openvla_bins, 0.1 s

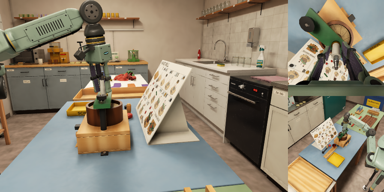R -145 -33 704, 9 93 36, -79 -15 60, 34. Base. Camera 337, -1 -97 -25

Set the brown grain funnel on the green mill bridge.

128 121 126 128 128 128 72 128 128 128
